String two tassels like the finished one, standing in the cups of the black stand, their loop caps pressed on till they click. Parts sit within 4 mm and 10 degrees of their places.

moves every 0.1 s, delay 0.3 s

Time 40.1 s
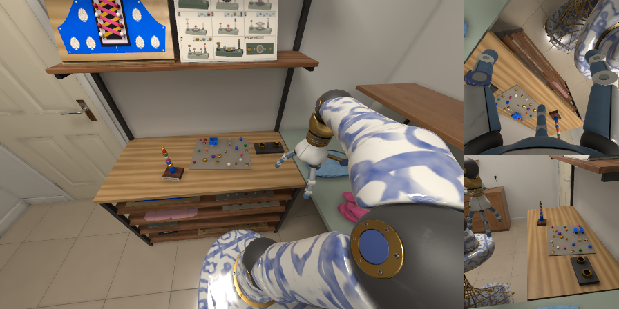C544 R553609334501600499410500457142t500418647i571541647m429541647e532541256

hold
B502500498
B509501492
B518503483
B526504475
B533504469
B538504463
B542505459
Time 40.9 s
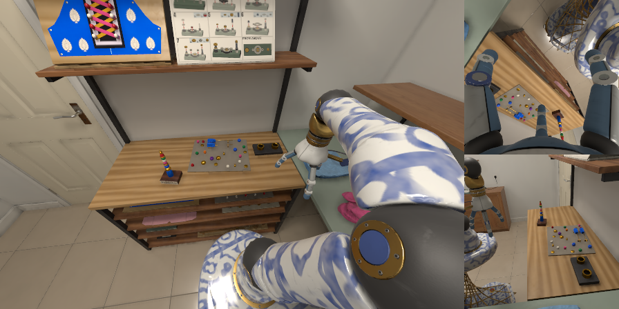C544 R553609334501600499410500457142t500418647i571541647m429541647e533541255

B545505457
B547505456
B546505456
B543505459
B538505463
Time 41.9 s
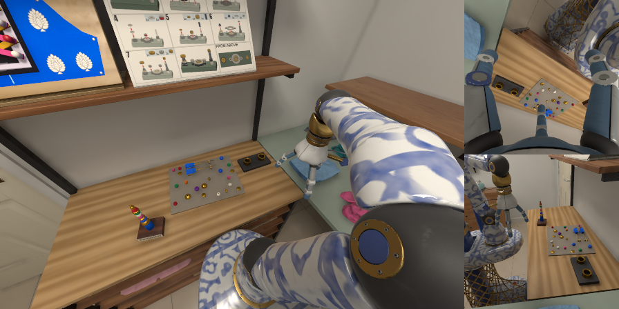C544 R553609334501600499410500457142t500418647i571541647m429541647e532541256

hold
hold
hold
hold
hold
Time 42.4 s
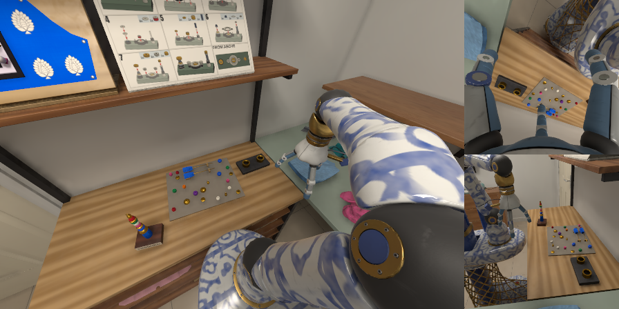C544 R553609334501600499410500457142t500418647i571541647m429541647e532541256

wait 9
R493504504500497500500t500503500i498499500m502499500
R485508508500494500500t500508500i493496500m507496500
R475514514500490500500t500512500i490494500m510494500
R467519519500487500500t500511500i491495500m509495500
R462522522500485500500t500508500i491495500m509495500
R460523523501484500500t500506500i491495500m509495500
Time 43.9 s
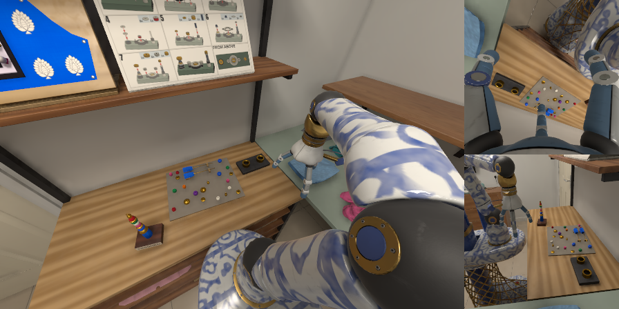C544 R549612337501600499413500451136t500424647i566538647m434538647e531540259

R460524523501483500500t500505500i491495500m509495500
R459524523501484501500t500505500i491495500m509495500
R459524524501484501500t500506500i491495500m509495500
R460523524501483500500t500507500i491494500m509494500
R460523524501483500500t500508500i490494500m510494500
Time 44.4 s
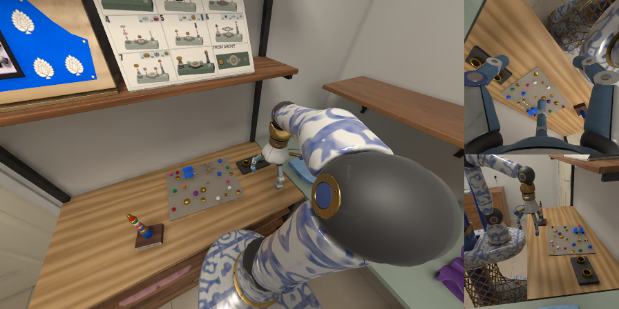C544 R527625349501600499431500427107t500436647i552530647m448530647e523538274

R459523524501484501500t500508499i490494496m510494496
R459523524501484501500t500508500i490494492m510494492
R459524524501483500500t500508500i490494488m510494488
R459524524501483500500t500510497i490494489m510494489
R459524525501483501500t500512492i490495493m510495493
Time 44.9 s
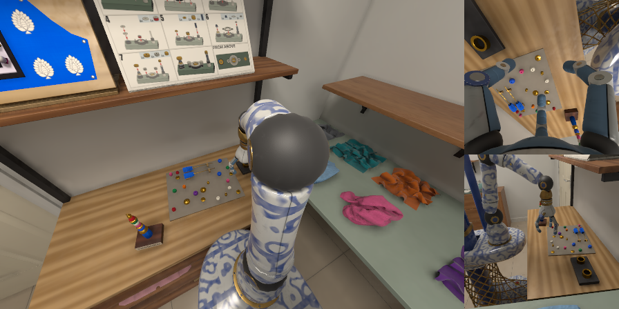C544 R502639363501600499460499408073t500449647i536520644m464520644e506540291

R460524525501483501500t500512489i490495497m510495497
R460524524501484501500t500512489i494497499m506497499e480518529
R459524524501484501500t500510493i495497500m505497500e488519531
R459524524501483501500t500508497e493520533
R459524524501483501500t500506499e495523534
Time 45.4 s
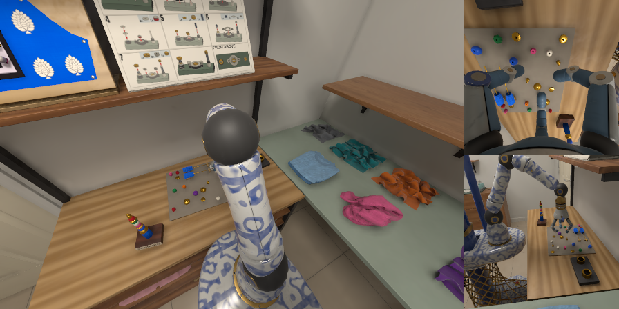C544 R482652375501600499488499401042t500465638i522513633m478513633e491548308

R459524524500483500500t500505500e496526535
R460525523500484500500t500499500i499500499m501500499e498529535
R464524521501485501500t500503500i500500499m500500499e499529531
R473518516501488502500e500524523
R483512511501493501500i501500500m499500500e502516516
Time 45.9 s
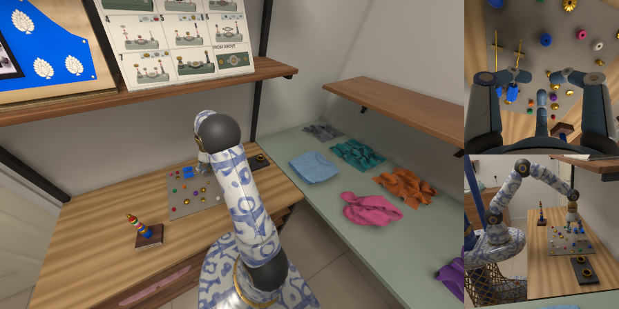C544 R457667389502600498522498403029t500476633i519511633m481511633e487563327

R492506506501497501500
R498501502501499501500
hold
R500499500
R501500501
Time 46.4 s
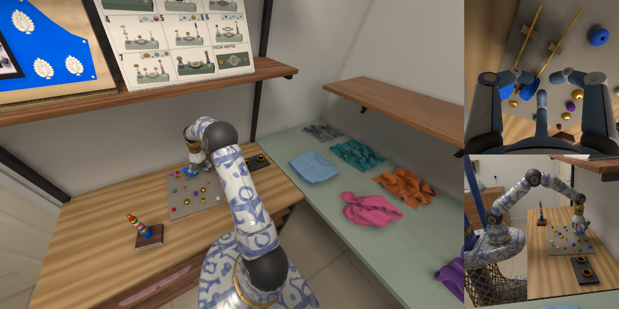C544 R449673394501600499534499406028t500478633i519511632m481511632e488571335

R506498502
R512496504e514499505
R521494508e524499509
R529493512499500500500e529499509
R531496512499499501500e530501510
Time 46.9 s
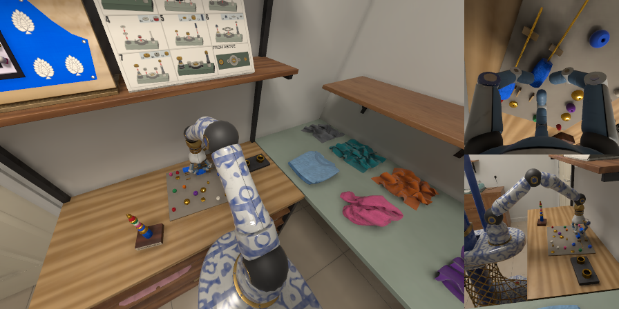C544 R451672395500600500534500406028t500478633i519511632m481511632e491570335

R530501511e529503510
R524504509e523505509
R515505506e517506507
R507504503
hold
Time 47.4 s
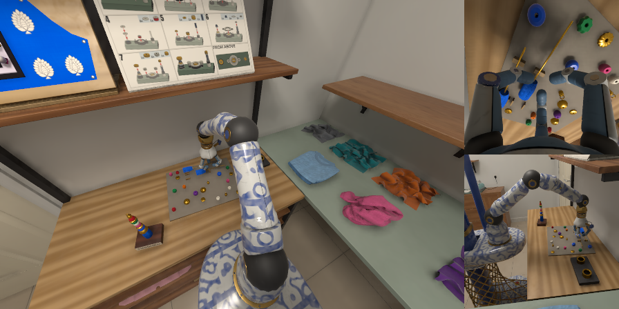C544 R467671401499600499535499406028t500478633i519511632m481511632e505571340

hold
hold
R505501502
R510504504
R509510504
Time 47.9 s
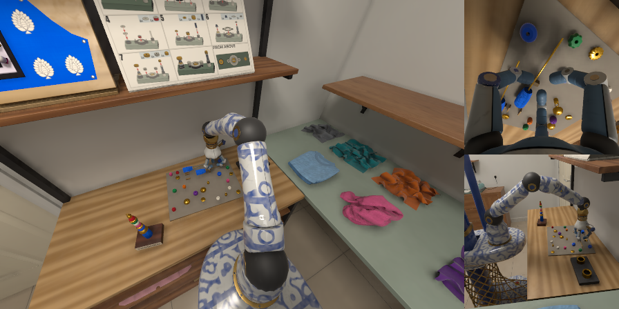C544 R469672402500600499535500406028t500478633i519511632m481511632e508572341

R505515502
R502515500
R500513499e502507505
R500507500e503505503
R500502500
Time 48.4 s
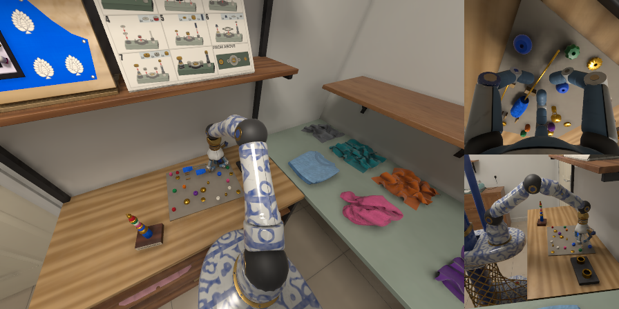C544 R472678403499600499535499406028t500478633i519511632m481511632e509574343

hold
Rt500503500i498499501m502499501
Rt500505500i496498501m504498501
Ri496498500m504498500
Rt500504500i495497500m505497500
Rt500504500i495497500m505497500
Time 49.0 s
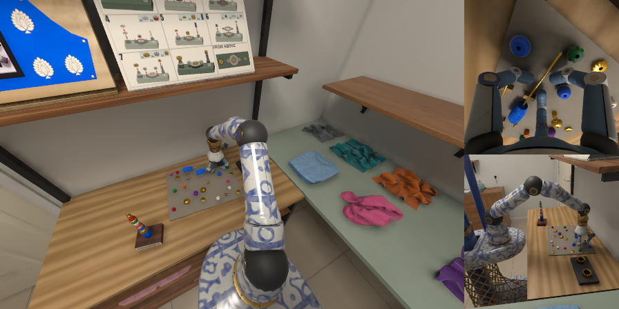C544 R472679403500600499535500406026t500480633i519511633m481511633e510576344

Rt500504500i495497500m505497500
Rt500504500i495497500m505497500
Rt500504500i495497500m505497500
Rt500505500i495497500m505497500
Rt500505499i495497499m505497499
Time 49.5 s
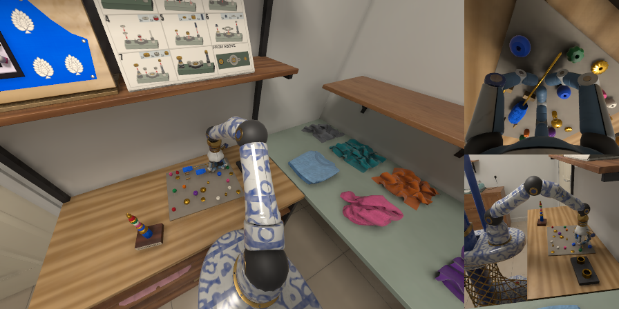C544 R472679403500600499535500406011t500486633i512507633m488507633e510576344

Rt500501499i499499499m501499499
Rt500502497i496498496m504498496
Ri495497495
Rt500504498m505497496
Ri494497496
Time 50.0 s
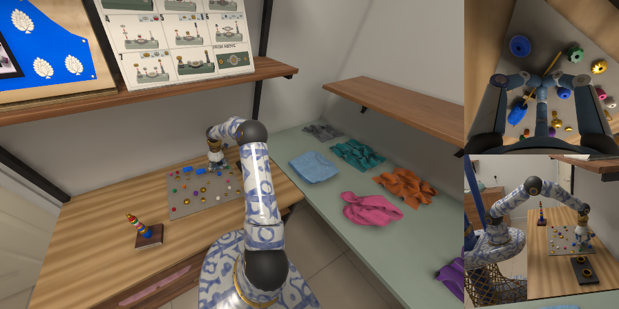C544 R472679403500600499535500406002t500490633i507504634m493504633e510576344

Ri494496496m506496496
Rt500504498
R500499500
R500494500
R501487500t500505497i493496494m507495494
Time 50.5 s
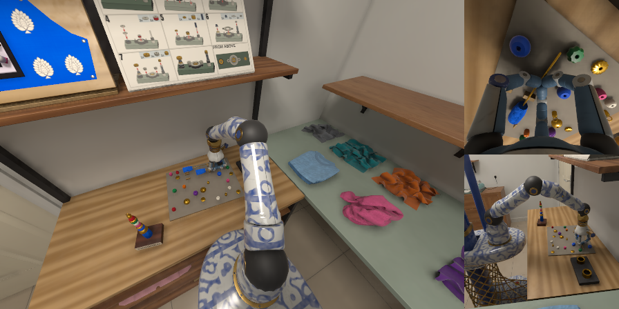C544 R472679403500600499535500406001t500491632i507504633m493504633e510576344

R503477500501499498500t500506496i492495493m508495493
R506469501504498496500
R512469502507496492500t500507495i491495492m509494492
R519472504510495489500
R521476504511494488500
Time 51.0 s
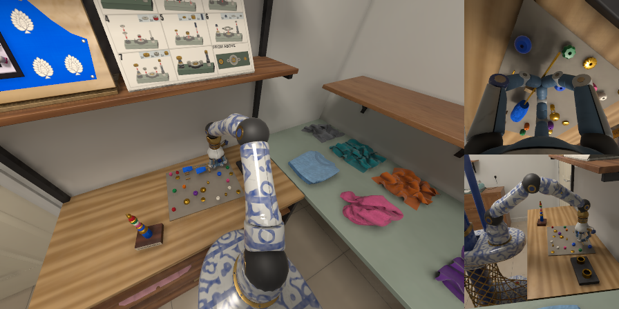C544 R473670403503600502536501407001t500491632i507504633m493504633e510570340

R521480504512493487500
R522482504512494487500
R522483504512494487500
R523484504512494486500
R524485504512494486500
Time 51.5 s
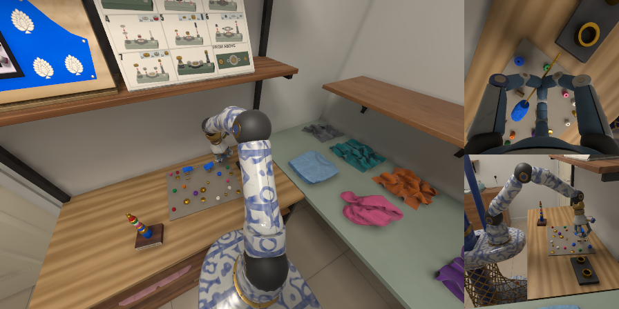C544 R487656407525593527549512414000t500491632i506504632m494504633e507559329

R524486505512494487500
R524487505512494487500
R524488505512494487500
R525488505512494487500
R526489505511494486500
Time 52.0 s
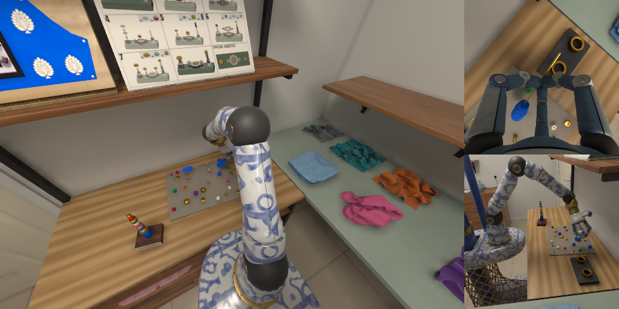C544 R499649410541577549561517423000t500491632i506504632m494504633e503552320

R527490505512494486500
R527490505512493487500
R527491505512493487500
R527492506512494487500
R527492507512494487500
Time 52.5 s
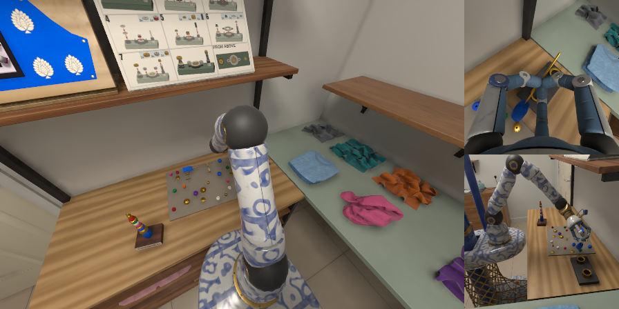C544 R514642414550552570574516435000t500491632i506504632m494504633e501550317

R527493506512494487500
R527495506512493487500
R527500506512493486500
R525505506512494487500e507522529
R520507505511495489500
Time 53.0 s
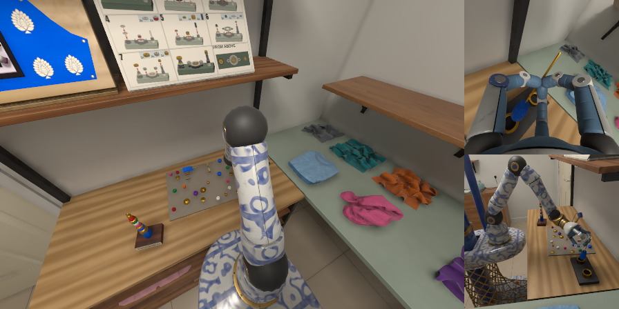C544 R529637418549522584585510448000t500491632i506504632m494504633e503554322

R515508503508496492500
R508505502504497495500
hold
hold
R500500499
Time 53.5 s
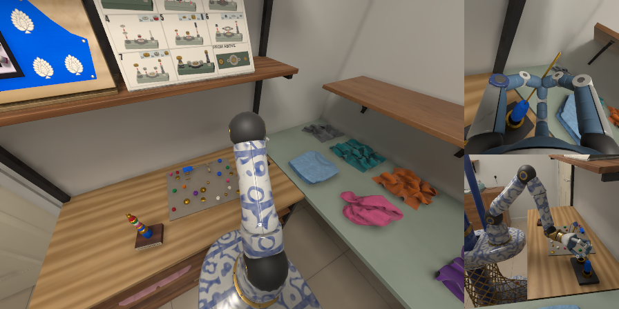C544 R538640420543499590590502457000t500491632i506504632m494504633e505564335

hold
R500501499499500502500
R500502499498500504500
R500504499
R500505500
R500505500
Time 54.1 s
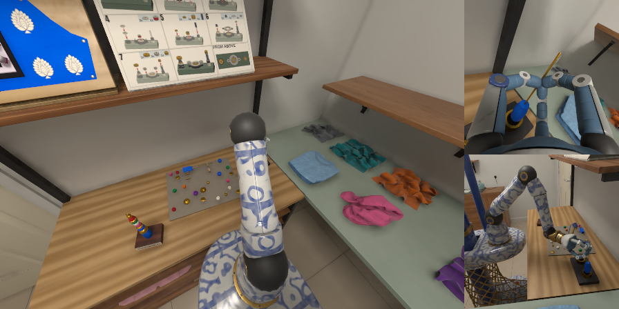C544 R539641420543502590590505457000t500491632i506504632m494504633e506564334

R500505500
R500505500
R500506500500500501500
R500506500
R500505500
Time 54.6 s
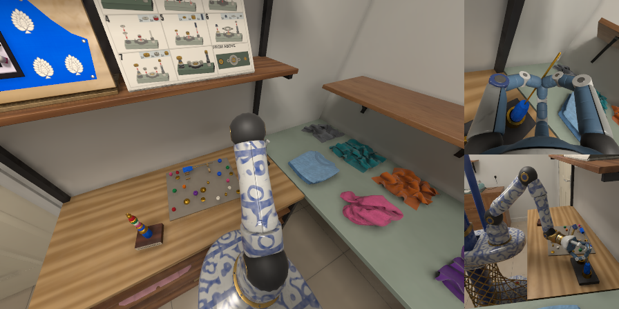C544 R539644419543502590590505457000t500491632i506504632m494504633e505566336

R500504500
R500504500
R500504500
R500503500
R500503500
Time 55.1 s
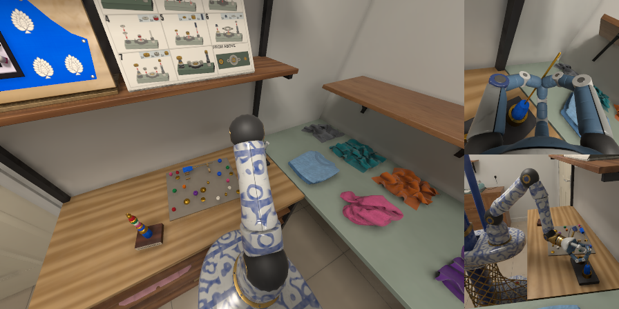C544 R538646420543503590590506457000t500491632i506504632m494504633e505568338

R500503500
R500503500
R500503500
R500500500
hold
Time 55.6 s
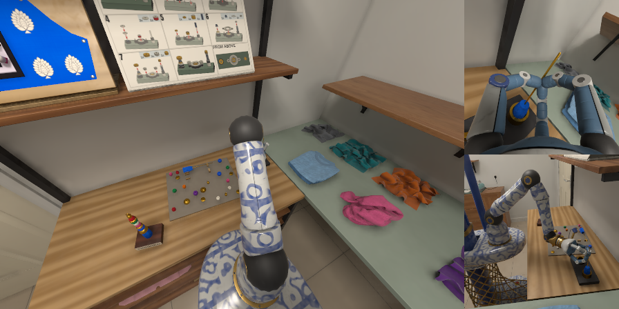C544 R538648420543502590590506457000t500491632i506504632m494504633e505569339

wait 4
Rt500506496i491494493
R500500499t500504497i494496495m506496494
Rt500499499i501500498m499500498
Rt500494501i506503500m493503500
Rt500493501i508504501m492503500
Rt500494501
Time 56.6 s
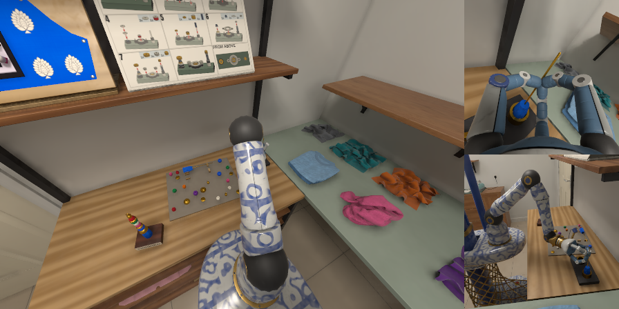C544 R538648419543503590590506457000t500491632i507504632m494504632e505569339

hold
hold
hold
hold
R497496494
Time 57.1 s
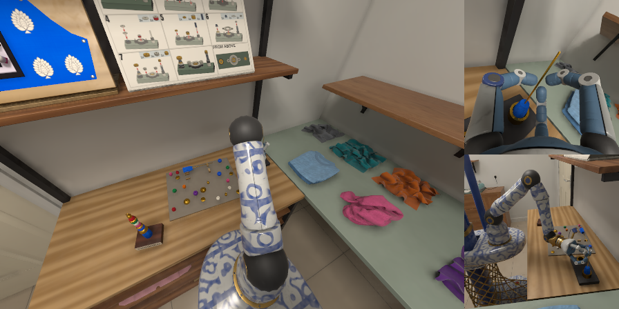C544 R538648419543503590590506457017t500484632i514508633m486507632e505569339

R493492486t500498500i502501499m497502500
R486490478499502502500t500492500i507504499m493505500
R480492474498504504500t500487502i511506500m489507501
R473497474495506508500t500490501m491505500
R469503477493508512500
R467506479493509513500t500499499i502501500
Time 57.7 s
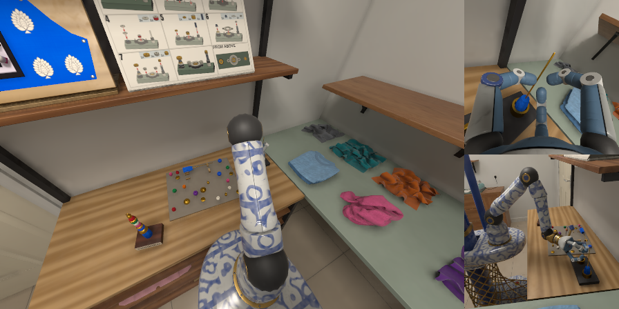C544 R534645412544505589589507455025t500479632i518510632m482510632e502563333

R466508480492510513500
R466508480492510514500e495489483
R467508480492510514500
R468507481492509514500
R467507481492509514500
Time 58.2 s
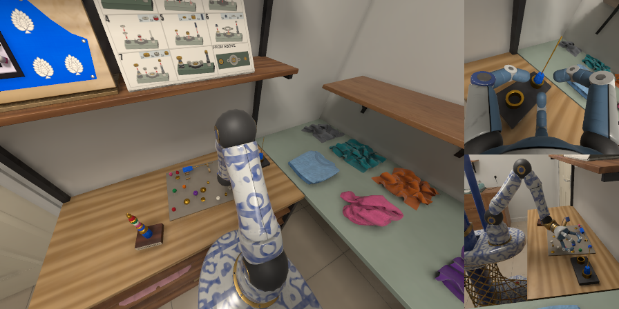C544 R515648398555529579577520439042t500471633i525514633m475514632e496555322

R467508481492510514500
R467508481492510514500
R467507480492509514500
R468507480492509514500
R468508481492509514500
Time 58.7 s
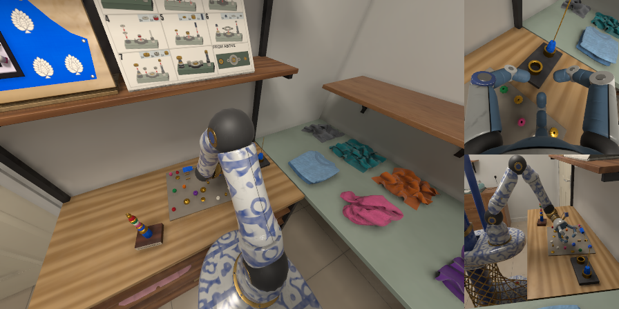C544 R497653387557554562558528423042t500471633i525514633m475514632e494552316

R469508482492509514500
R469507482492510514500
R469507481492510513500
R469508481492509513500
R469508481492509514500
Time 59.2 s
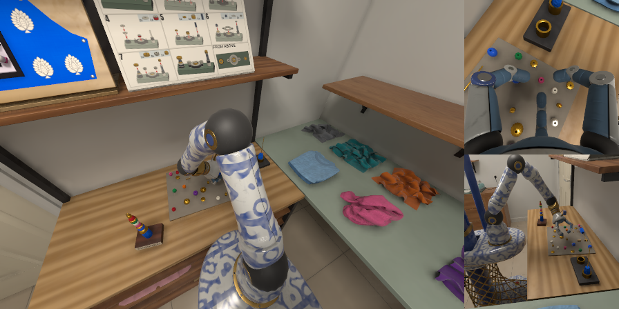C544 R481658376550574545538528412042t500471633i525514633m475514632e493551314

R470508481492509514500
R470508482492509514500
R470509482492510514500
R470509481493510514500
R470509481493509514500
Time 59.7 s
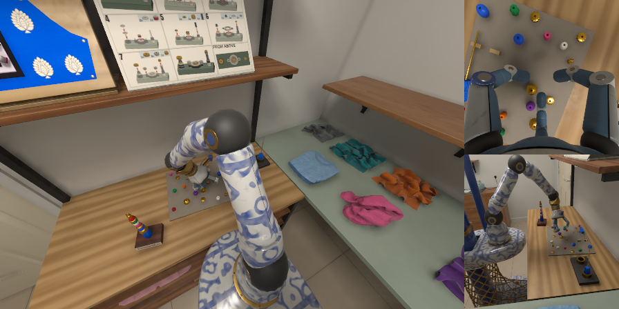C544 R461663363532592523513520403042t500471633i525514633m475514632e493552316

R471510482492509514500e504505511
R473513484492509513500
R476514485493508512500
R483512488495506510500
R490509493497504507500
